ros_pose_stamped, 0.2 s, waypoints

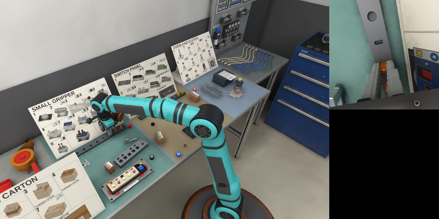R 719 356 36, 0 -1 -100, 100 7 0, 11. Base. Camera -146 615 975, 59 -45 -67, -61 -80 0
pose: {position: {x: 0.7194, y: 0.3562, z: 0.0358}, orientation: {x: 0.681, y: 0.732, z: -0.003, w: 0.000}}
gripper: {position: 0.0108}
base: {forward: 0.0000, left: 0.0000, turn_left: 0.000}

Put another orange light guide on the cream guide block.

pose: {position: {x: 0.7194, y: 0.3571, z: 0.0519}, orientation: {x: 0.681, y: 0.733, z: -0.003, w: 0.000}}
gripper: {position: 0.0000}
